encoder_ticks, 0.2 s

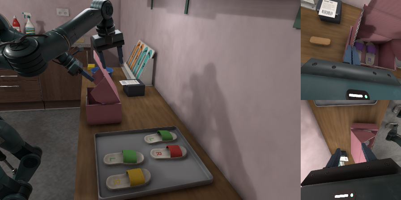R joints 89 24 -62 72 -100 99 122, 587 -120 297, 19 21 -96, -95 -21 -24, 63. L joints 62 36 -75 122 -158 91 79, 501 102 152, 75 0 -67, 2 -100 3, 2. Torso joints 390. Base. Camera 504 -953 517, 27 87 -41, 96 -26 8
3059,2325,1345,2864,914,3176,3432,63,2749,2453,1200,3439,250,3078,2943,2,390,0,0,2048

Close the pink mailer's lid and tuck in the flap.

3064,2245,1356,2794,929,3161,3540,63,2748,2455,1201,3440,250,3074,2946,0,390,0,0,2048
